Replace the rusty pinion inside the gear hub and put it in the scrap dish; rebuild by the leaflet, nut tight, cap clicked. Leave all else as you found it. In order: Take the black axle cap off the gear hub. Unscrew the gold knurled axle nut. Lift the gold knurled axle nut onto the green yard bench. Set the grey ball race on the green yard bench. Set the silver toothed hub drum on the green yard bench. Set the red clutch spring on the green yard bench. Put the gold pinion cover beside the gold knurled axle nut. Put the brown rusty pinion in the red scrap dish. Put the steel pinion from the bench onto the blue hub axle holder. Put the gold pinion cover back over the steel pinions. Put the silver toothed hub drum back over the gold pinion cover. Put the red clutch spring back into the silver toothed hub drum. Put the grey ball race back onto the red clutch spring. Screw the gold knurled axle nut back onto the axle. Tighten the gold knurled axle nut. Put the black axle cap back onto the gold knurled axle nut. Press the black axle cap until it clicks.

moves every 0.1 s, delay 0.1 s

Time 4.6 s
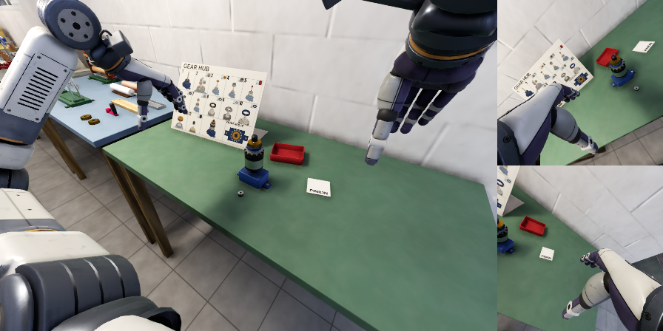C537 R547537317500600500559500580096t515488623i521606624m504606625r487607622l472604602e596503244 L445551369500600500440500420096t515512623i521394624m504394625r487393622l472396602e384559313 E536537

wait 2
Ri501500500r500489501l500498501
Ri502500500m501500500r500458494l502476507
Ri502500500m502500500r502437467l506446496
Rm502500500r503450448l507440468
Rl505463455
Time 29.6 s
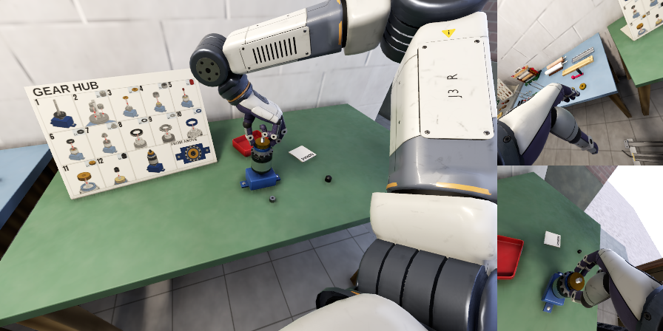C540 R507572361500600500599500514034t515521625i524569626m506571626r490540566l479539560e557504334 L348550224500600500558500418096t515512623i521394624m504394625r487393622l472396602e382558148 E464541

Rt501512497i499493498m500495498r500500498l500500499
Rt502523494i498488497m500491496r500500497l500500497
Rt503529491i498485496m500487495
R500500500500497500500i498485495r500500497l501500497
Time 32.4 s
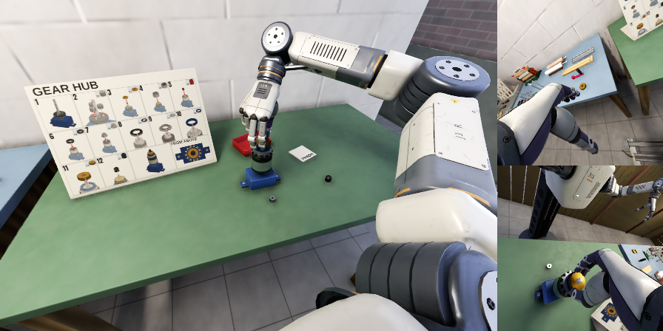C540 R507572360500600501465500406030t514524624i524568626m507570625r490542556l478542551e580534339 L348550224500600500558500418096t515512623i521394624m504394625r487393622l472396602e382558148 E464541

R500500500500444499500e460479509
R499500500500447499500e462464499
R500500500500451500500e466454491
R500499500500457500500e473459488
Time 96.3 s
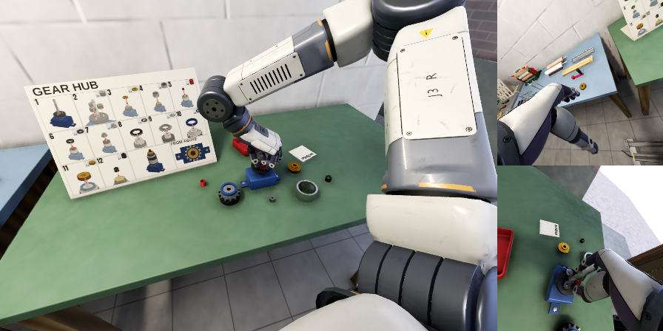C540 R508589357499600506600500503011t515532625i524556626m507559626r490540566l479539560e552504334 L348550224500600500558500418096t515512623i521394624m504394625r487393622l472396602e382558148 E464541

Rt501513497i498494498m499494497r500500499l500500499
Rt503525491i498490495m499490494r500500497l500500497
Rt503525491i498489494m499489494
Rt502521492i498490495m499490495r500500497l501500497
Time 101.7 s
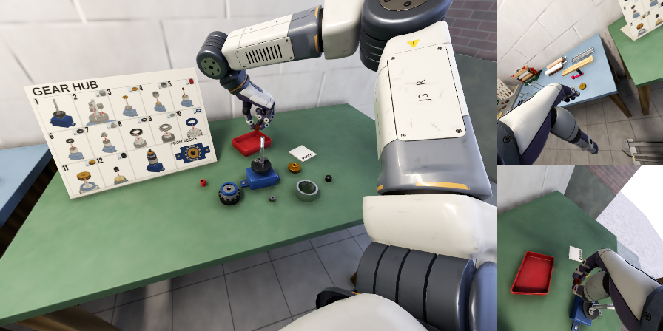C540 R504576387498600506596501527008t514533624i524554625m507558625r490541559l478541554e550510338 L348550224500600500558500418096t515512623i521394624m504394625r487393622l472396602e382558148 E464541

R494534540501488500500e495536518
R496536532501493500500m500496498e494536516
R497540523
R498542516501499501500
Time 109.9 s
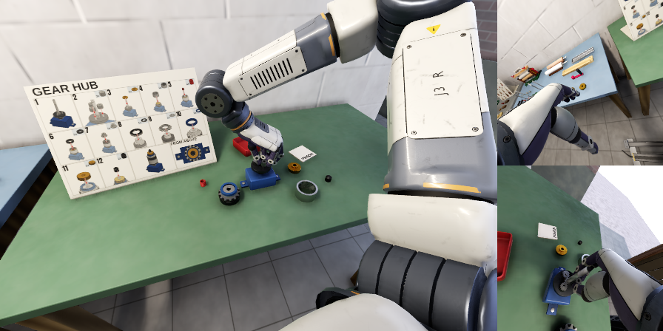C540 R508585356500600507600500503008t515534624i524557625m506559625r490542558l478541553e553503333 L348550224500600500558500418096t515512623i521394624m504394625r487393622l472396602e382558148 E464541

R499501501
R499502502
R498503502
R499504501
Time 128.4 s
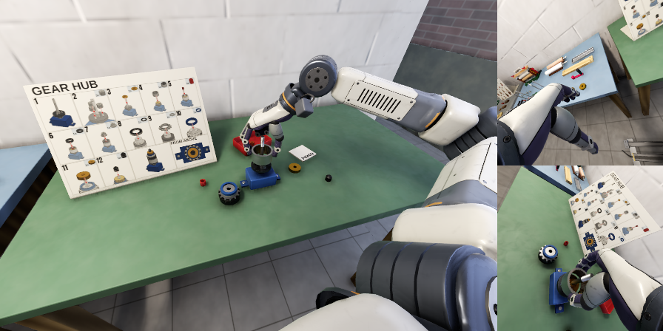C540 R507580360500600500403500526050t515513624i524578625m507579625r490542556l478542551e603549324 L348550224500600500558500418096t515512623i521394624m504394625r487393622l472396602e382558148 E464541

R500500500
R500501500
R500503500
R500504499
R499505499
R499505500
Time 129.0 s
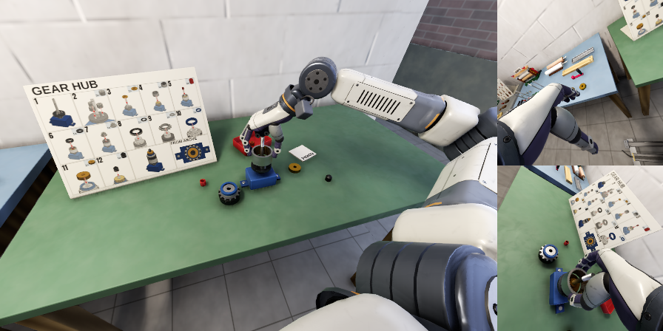C540 R507581360500600500403500526050t515513624i524578625m507579625r490542556l478542551e604549323 L348550224500600500558500418096t515512623i521394624m504394625r487393622l472396602e382558148 E464541

R500505500
R500505500
R500504500
R500503500
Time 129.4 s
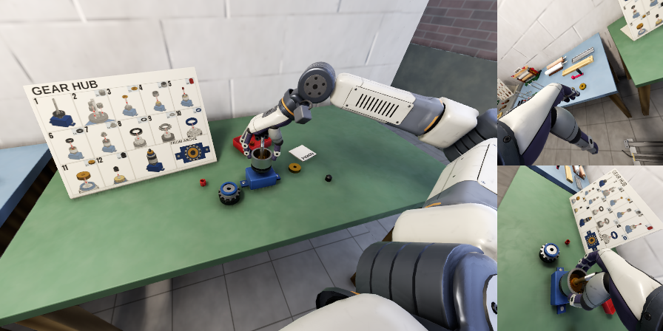C540 R506584360500600500403500526050t515513624i524578625m507579625r490542556l478542551e604550323 L348550224500600500558500418096t515512623i521394624m504394625r487393622l472396602e382558148 E464541

R500503500t501511499i499494499m500494499
R500503500t500499500i500499500m500499500
R500502500t500498500i500502500m500502500
Rt500497500i500504500m500504500
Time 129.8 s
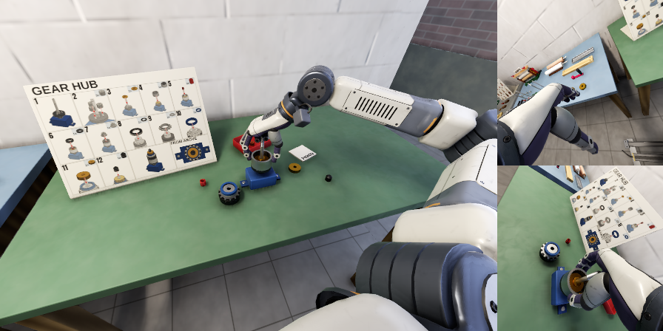C540 R506585360500600500403500526052t515512624i524578625m507580625r490542556l478542551e604550323 L348550224500600500558500418096t515512623i521394624m504394625r487393622l472396602e382558148 E464541

Rt500493500i500510500m500509500r500499502l500499501
Rt500493500m500507500r500498506l500500503
Rt500496500i500505500r500499505l500499503
R500499499t500499500l501498506
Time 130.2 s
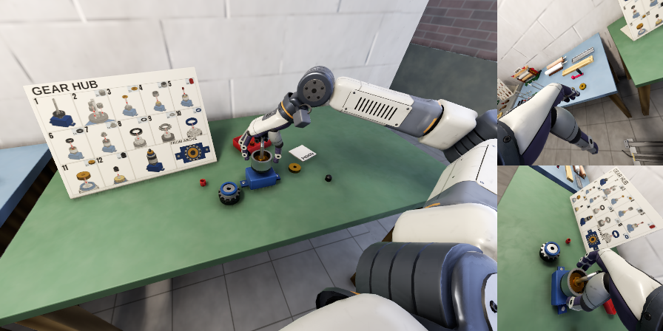C540 R506585360500600500403500526067t515505624i524587625m507587625r490541558l478541552e604550323 L348550224500600500558500418096t515512623i521394624m504394625r487393622l472396602e382558148 E464541

R500492499t500501500r500500502
R500482500t500506500i500494500m500494500r500499505l501499504e497493501
R500466501t500512500i500488500m500488500e496487503
R500453500t500512500i500488500m500488500r500500503
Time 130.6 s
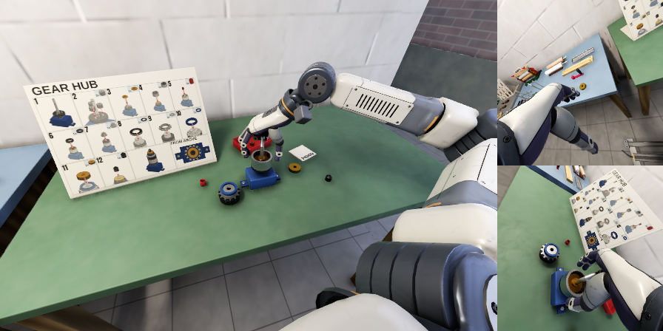C540 R506582360500600500403500526066t515506624i524587625m507587625r490540563l479539558e604549323 L348550224500600500558500418096t515512623i521394624m504394625r487393622l472396602e382558148 E464541

R498446499t500511500i500488500m500488500l500500501
R493452499t500510500i500495500m500495500
R479480499i500494500m500495500
R464512497t500503500m500497500
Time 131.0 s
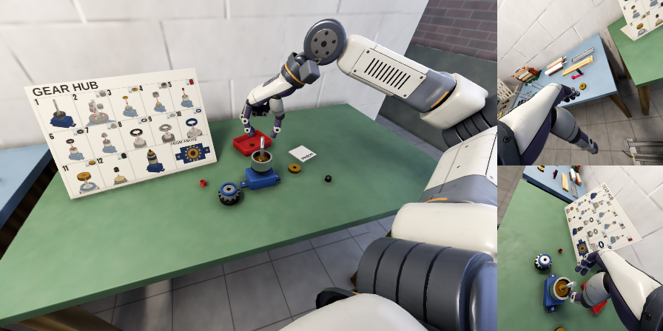C540 R505563360500600500403500526037t515520625i524572626m507572625r490540566l479539560e600543326 L348550224500600500558500418096t515512623i521394624m504394625r487393622l472396602e382558148 E464541

R455532496i500498500m500498500e477484516
R453536496t501508498i499495499m500495499r500500498l500500498e473483517
R455535496t500504499i499498499m500498499r500500499l500500499
R455535495t499500500i500501500m499500500r500500501l501500500
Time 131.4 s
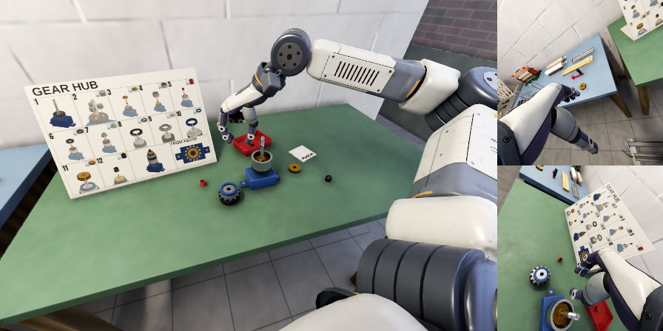C540 R489571359500600500403500526029t515525624i524568625m507569625r490540566l479539559e591535332 L348550224500600500558500418096t515512623i521394624m504394625r487393622l472396602e382558148 E464541

R455535495t499497501m500502501r500500501l500500501
R456535496l500500501
R464537497e465495515
R474538498
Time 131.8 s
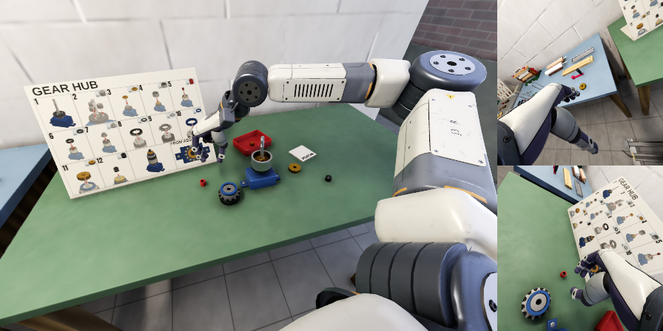C540 R471585357501600500403501526029t515525624i524569625m506569625r490540566l479539560e576532340 L348550224500600500558500418096t515512623i521394624m504394625r487393622l472396602e382558148 E464541

R486532499
R495525499
R499514500
hold
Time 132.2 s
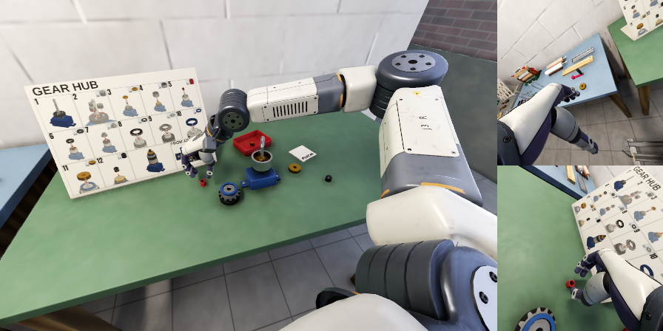C540 R464598356500600500403500526029t515525624i524569625m507569625r490540566l478539560e568533344 L348550224500600500558500418096t515512623i521394624m504394625r487393622l472396602e382558148 E464541

hold
hold
hold
R501505500
R501510500
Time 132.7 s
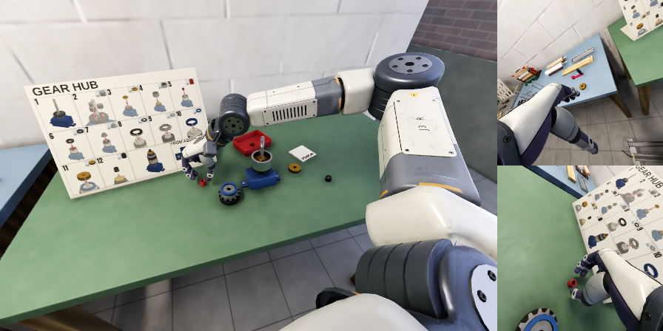C540 R464599356500600500403500526029t515525624i524569625m507569625r490540566l478539560e568533344 L348550224500600500558500418096t515512623i521394624m504394625r487393622l472396602e382558148 E464541

R501512500
R500511501t500506500i500495500m500495500
R500508500
R500504500t500505500i500495500m500494500
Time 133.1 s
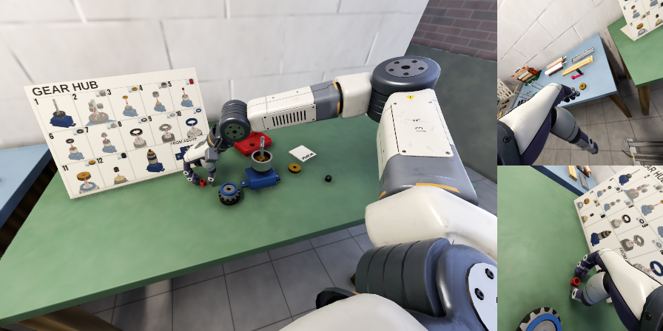C540 R464604356500600500403500526027t515526624i524568625m507568626r490540566l478539560e567535345 L348550224500600500558500418096t515512623i521394624m504394625r487393622l472396602e382558148 E464541

Rt500504500i500495500m500494500
Rt500504500i500495500m500494500
Rt500504500i500495500m500494500
Rt500500499i500495500m500494500
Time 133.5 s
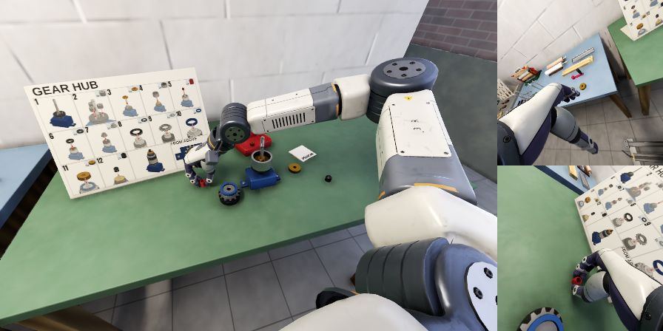C540 R464605356500600500403500526013t515532625i524561625m507560626r490540566l478539560e567535345 L348550224500600500558500418096t515512623i521394624m504394625r487393622l472396602e382558148 E464541

Rt500499500i500495500m500499499
Rt500504499i500499500m500498499
Rt501510498i499499499m499497498r500500499l500500499
Rt501512497i499499499m499496498r500500497l501500497
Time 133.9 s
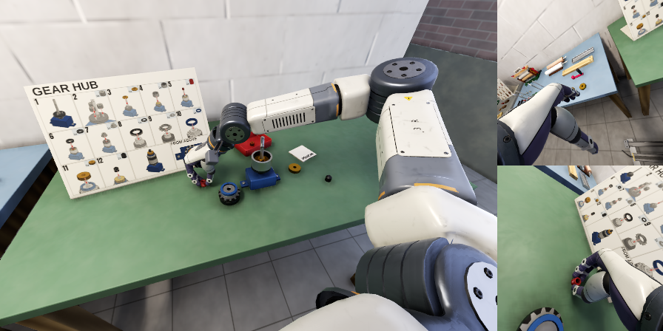C540 R464605356500600500403500526011t515531625i524557626m507558626r490540566l478539560e567535345 L348550224500600500558500418096t515512623i521394624m504394625r487393622l472396602e382558148 E464541

Ri499497498m500495498
R500496500t500507498r500500497l501501497
R500490500m500496499r500500497l501500497
R500478500t500506498i499497499r500500497l500500498
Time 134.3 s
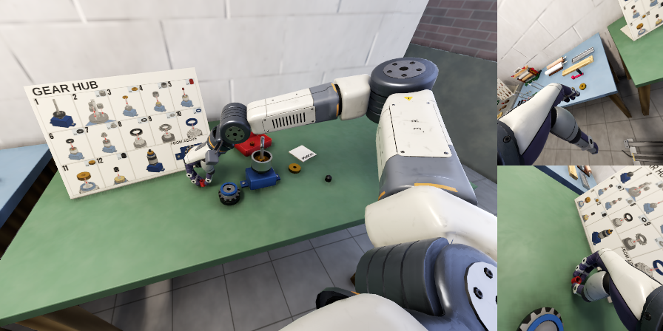C540 R464604356500600500403500526009t515534624i524559625m507558626r490540563l479539557e567535345 L348550224500600500558500418096t515512623i521394624m504394625r487393622l472396602e382558148 E464541

R502464500l500501498e506486494
R507455501r499501499e510485492
R514451501t500505499e517489490
R524455502r500502499e524495488
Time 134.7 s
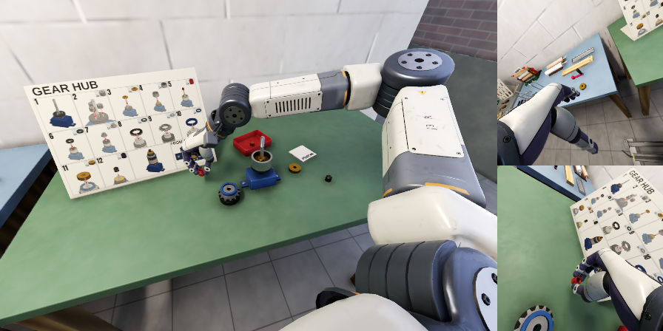C540 R465591357500600500403500526009t515534624i523559625m506558626r490540560l479540554e570531343 L348550224500600500558500418096t515512623i521394624m504394625r487393622l472396602e382558148 E464541

R533461503e530499485
R540467504t500507498r500501500
R544472504
R546475505t500508498r499500499
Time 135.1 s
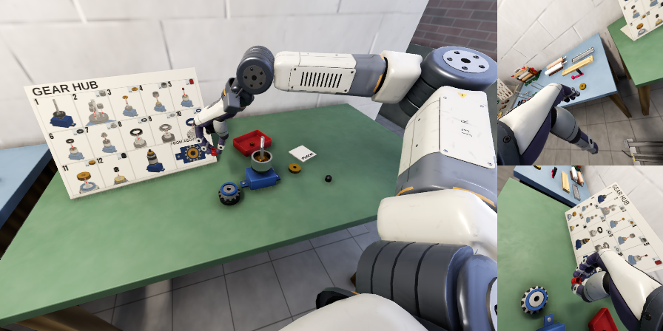C540 R477575358500600500403500526009t515533625i523558625m506557626r490542559l479541554e582531337 L348550224500600500558500418096t515512623i521394624m504394625r487393622l472396602e382558148 E464541

R547477505m500496498l500500499
R546478505
R544479504
R536487503
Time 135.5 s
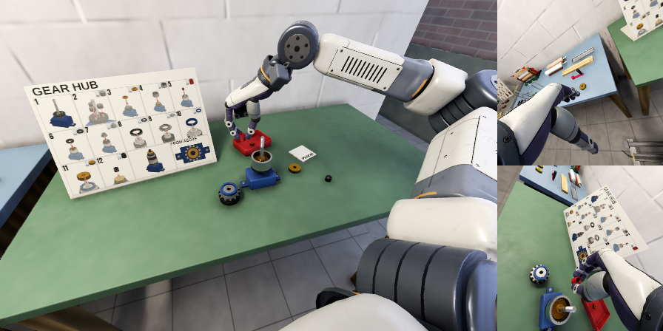C540 R496565360499600500403499526009t515534624i523558625m506557626r490542559l478541553e595538330 L348550224500600500558500418096t515512623i521394624m504394625r487393622l472396602e382558148 E464541

R522500502
R509507502
R502506501
hold
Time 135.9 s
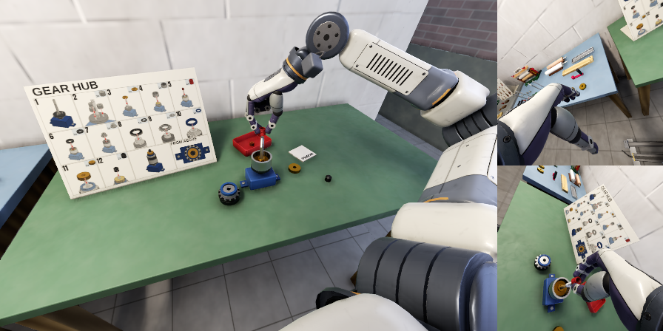C540 R507563360500600500403499526009t515534624i523558625m506557626r490541558l478541553e601543326 L348550224500600500558500418096t515512623i521394624m504394625r487393622l472396602e382558148 E464541

hold
hold
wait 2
R500501501t499507498
R500503501
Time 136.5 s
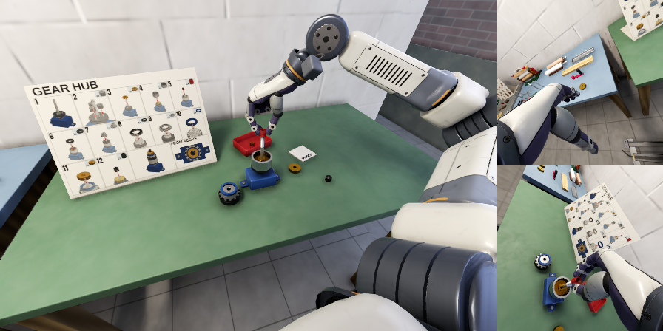C540 R507564360500600500403500526009t515534624i523558625m506557626r490541558l478541553e601544326 L348550224500600500558500418096t515512623i521394624m504394625r487393622l472396602e382558148 E464541

R500505501
R500506500
R500505500
R500504500
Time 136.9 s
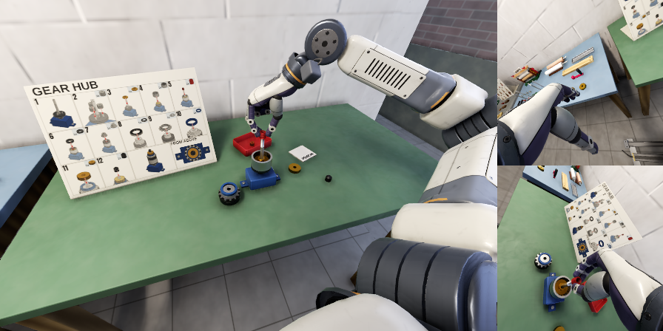C540 R507566361500600500403500526009t515534624i523558625m506557626r490541558l478541553e601544325 L348550224500600500558500418096t515512623i521394624m504394625r487393622l472396602e382558148 E464541

hold
hold
hold
R500510500
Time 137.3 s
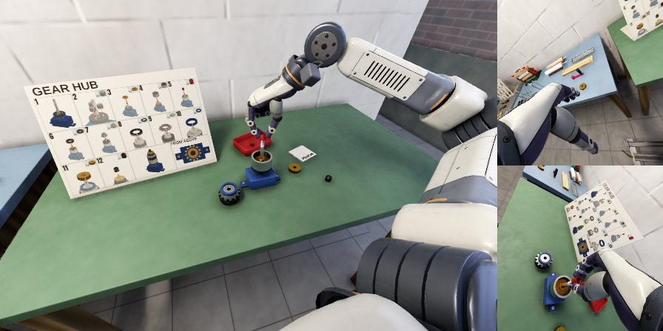C540 R507566361500600500403500526009t515534624i523558625m506557626r490541558l478541553e601545325 L348550224500600500558500418096t515512623i521394624m504394625r487393622l472396602e382558148 E464541

R500520500
R501528500
R500530500
R500526500
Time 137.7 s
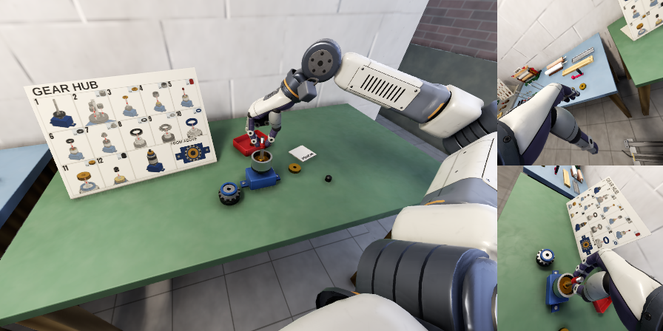C540 R507575361500600500403500526009t515534624i523558625m506557626r490541558l478541553e602547324 L348550224500600500558500418096t515512623i521394624m504394625r487393622l472396602e382558148 E464541

R500519500t499505499i500498500m500497499
R500511500t500502500i500499500m500499500
R500506500t500499500i500501500m500501500
Rt500497500i500503500m500503500
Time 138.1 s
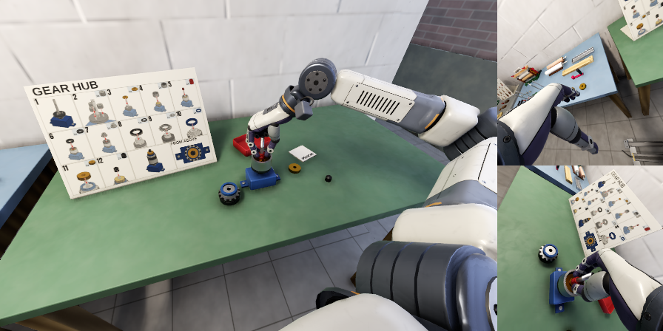C540 R507582361500600500403500526010t514533625i524559625m506558626r490541558l478541553e604549323 L348550224500600500558500418096t515512623i521394624m504394625r487393622l472396602e382558148 E464541

Rt500495500i500505500m500505500
Rm500504500
Rt500499500i500502500m500504500r500500502l500500502
Ri500501500m500502499l501498503
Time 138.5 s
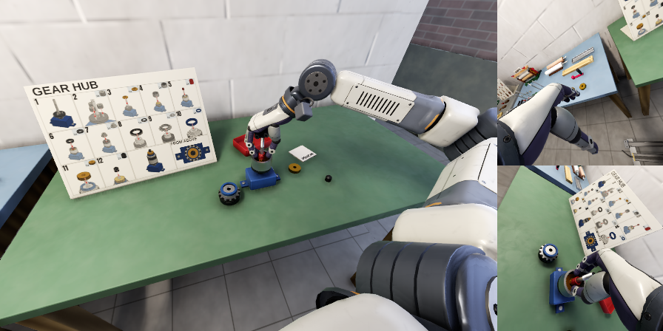C540 R507582361500600500403500526020t514528625i524563625m506563626r490541559l478541553e604550323 L348550224500600500558500418096t515512623i521394624m504394625r487393622l472396602e382558148 E464541

R500496500
R500490500r500500502l501499502
R500478500t500490500i500511500m500511500l500500503
R500464500t500478500i500523500m500523500r500500503e494487504
R495465496t501477500i500523500m500523500e493483505
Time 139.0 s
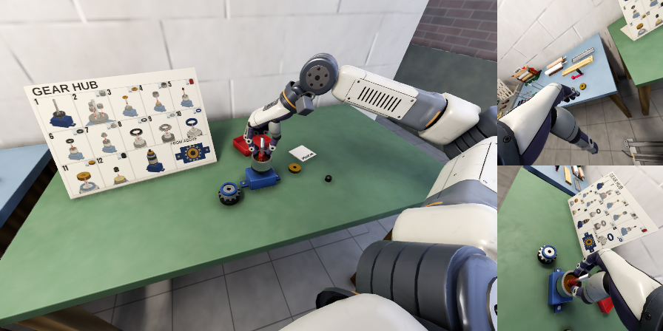C540 R507578361500600500403500526024t514527625i524566625m506567625r490541562l479539557e603549324 L348550224500600500558500418096t515512623i521394624m504394625r487393622l472396602e382558148 E464541

R487479490r500500502l500500502
R479502483r500500502
R473520479m500501500
R470531477r500499501l501500500
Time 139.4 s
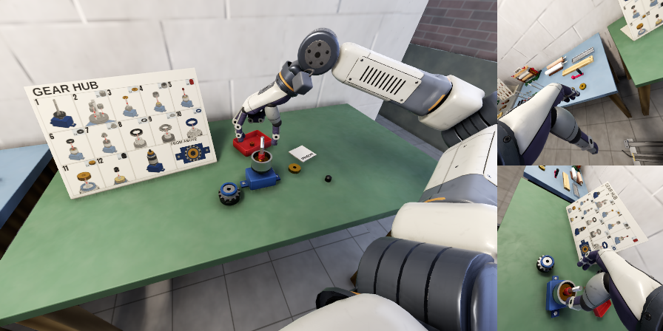C540 R502569357500600500403500526069t515505625i524589625m506589625r490541565l478539559e600543326 L348550224500600500558500418096t515512623i521394624m504394625r487393622l472396602e382558148 E464541

R469535477r500499501
R470535477
R473535478
R480530484
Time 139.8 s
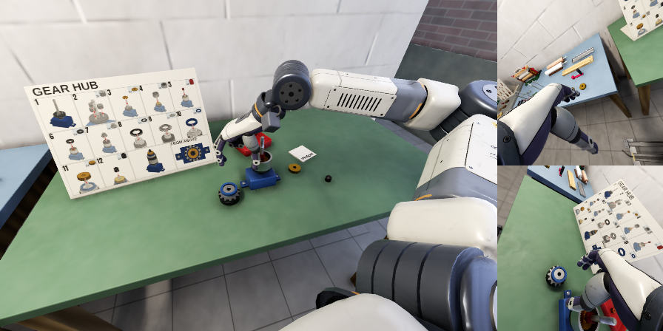C540 R490583348500600500403500526070t515504625i524589625m506589625r490540566l479539560e594540331 L348550224500600500558500418096t515512623i521394624m504394625r487393622l472396602e382558148 E464541

R490524492e491498506
R497516497e497499502
hold
hold
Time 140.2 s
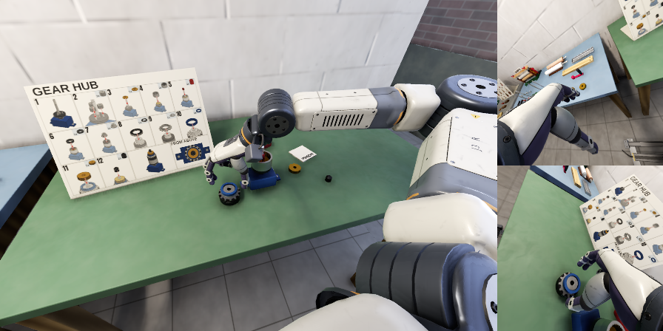C540 R484593343500600500403500526070t515504625i524589625m506589625r490540566l479539560e590539334 L348550224500600500558500418096t515512623i521394624m504394625r487393622l472396602e382558148 E464541

hold
hold
hold
R500506501
R501513501
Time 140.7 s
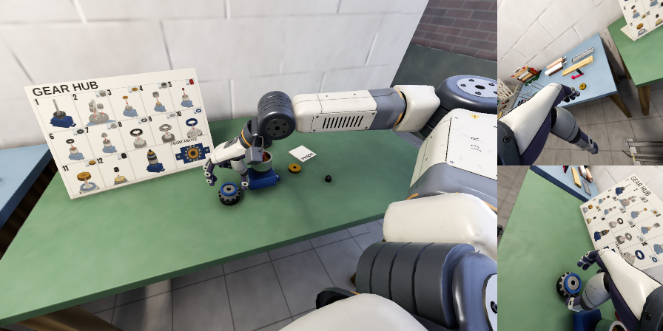C540 R484593343500600500403500526070t515504625i524589625m506589625r490540566l479539560e590539334 L348550224500600500558500418096t515512623i521394624m504394625r487393622l472396602e382558148 E464541

R501521501
R500525500
R500523500
R500517500t500503500i500495500m500495500
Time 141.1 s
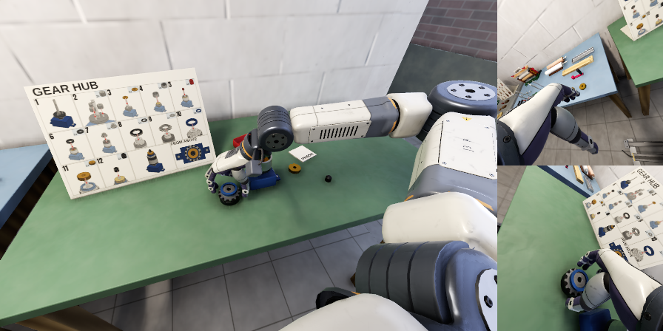C540 R485602344500600500403500526070t515504625i524589625m506589625r490540566l479539560e590542334 L348550224500600500558500418096t515512623i521394624m504394625r487393622l472396602e382558148 E464541

R500510500
Ri500495500m500495500
Rt500503500i500495500m500495500
R500500500i500495500m500495500
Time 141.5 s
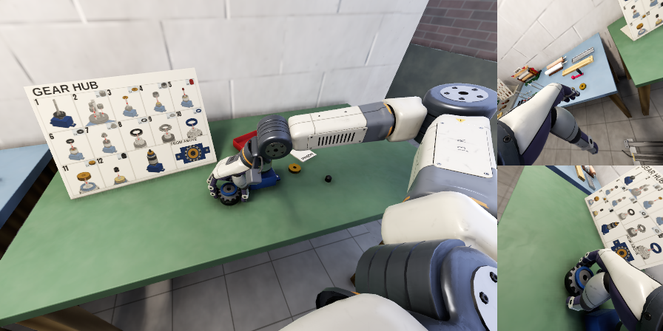C540 R485606344500600500403500526062t515507625i524584625m506584625r490540566l479539560e590543335 L348550224500600500558500418096t515512623i521394624m504394625r487393622l472396602e382558148 E464541

Rt500503500i500495500m500495500
Rt499503500i500495500m500500499
Ri500501500m500501500
Rt500503500
Rt500503500i500501500
Rt500499500
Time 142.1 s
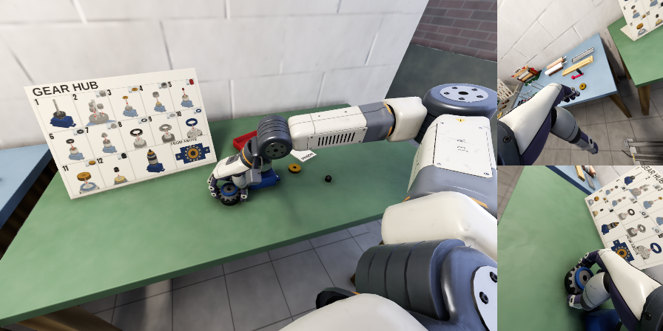C540 R485606344500600500403500526055t515511625i524581626m506582625r490540566l479539560e589543335 L348550224500600500558500418096t515512623i521394624m504394625r487393622l472396602e382558148 E464541

Rt500509499i499495499m500495499r500500499l500500499
Rt501521497i499489499m500489498r500500497l500500497
Rt502529494i499485498m499486497l501500497
Rr500500497
Rt502530493i499484497m500485496r500500497l501501497
hold
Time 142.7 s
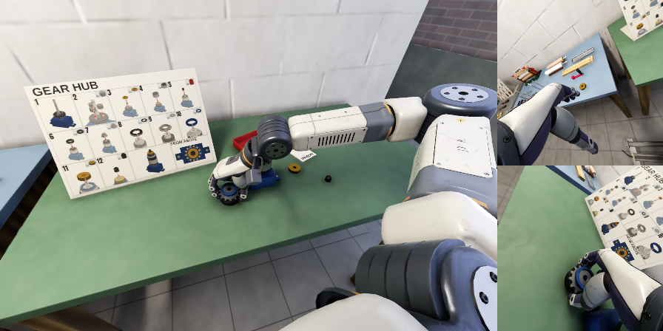C540 R485606344500600500403500526050t515514624i524578625m506579625r490540562l479539556e590543335 L348550224500600500558500418096t515512623i521394624m504394625r487393622l472396602e382558148 E464541

Rr500500497l500500498
R499496500r500501497l500500498
R500489500
R500476500
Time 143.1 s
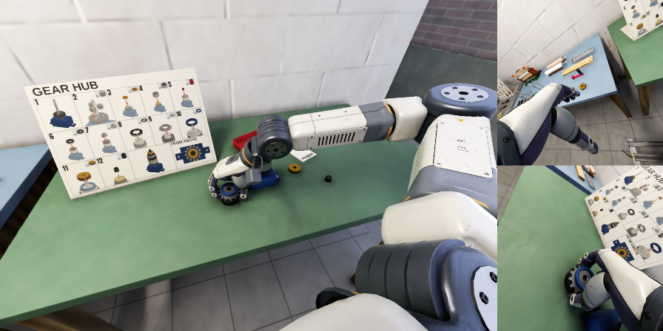C540 R485605343500600500403500526050t515514624i525578625m507579625r490541559l479540553e590543335 L348550224500600500558500418096t515512623i521394624m504394625r487393622l472396602e382558148 E464541

R501462500r500501498l500501499
R503451502
R507447506
R513449510r500501499l500501499
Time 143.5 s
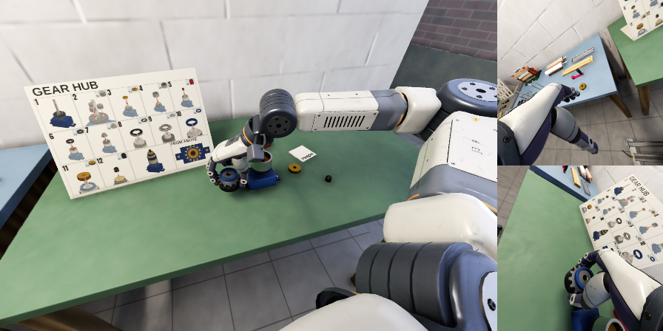C540 R486590344500600500403500526050t515514624i525578625m507579625r490542557l478541552e591541333 L348550224500600500558500418096t515512623i521394624m504394625r487393622l472396602e382558148 E464541

R518453514
R523456518
R527460521
R530462523e509499491
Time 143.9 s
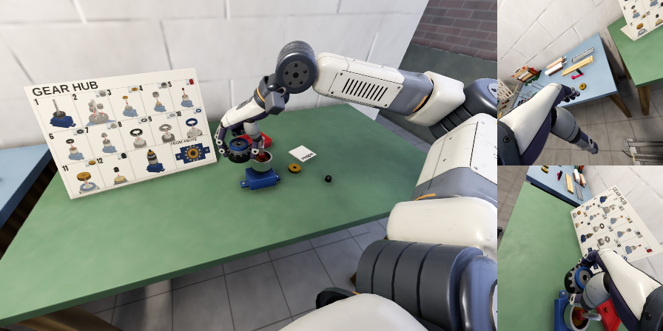C540 R493571350500600500403500526050t515514624i525578625m507579625r490542556l478541551e595540330 L348550224500600500558500418096t515512623i521394624m504394625r487393622l472396602e382558148 E464541

R531464523
R526478520
R519503514
R510519508
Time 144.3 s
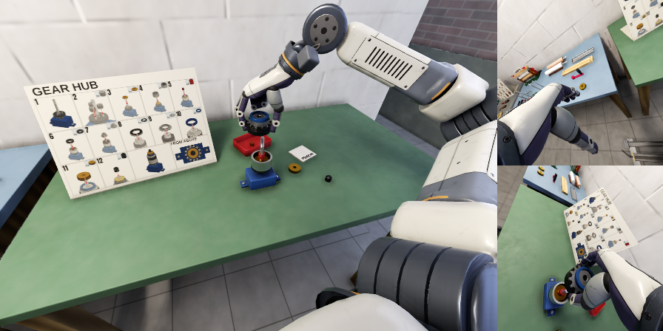C540 R505560359499600500403500526050t515514624i525578625m507579625r490542556l478541551e599541327 L348550224500600500558500418096t515512623i521394624m504394625r487393622l472396602e382558148 E464541

R504521504
R501514500
R500506499
R500501499
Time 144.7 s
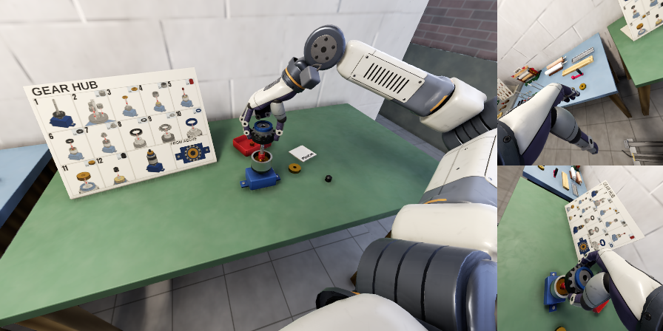C540 R507568360500600500403500526050t515514624i525578625m507579625r490542556l478541551e601545325 L348550224500600500558500418096t515512623i521394624m504394625r487393622l472396602e382558148 E464541

Rt504530493i497484497r499501499
hold
hold
hold
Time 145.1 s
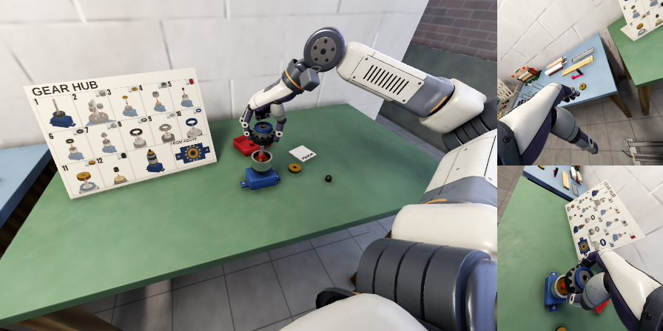C540 R507568361500600500403500526050t516514624i524578625m507579625r490543556l478542551e602545325 L348550224500600500558500418096t515512623i521394624m504394625r487393622l472396602e382558148 E464541

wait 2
R499500500t501530493
R499502500
R500503499
R500503499
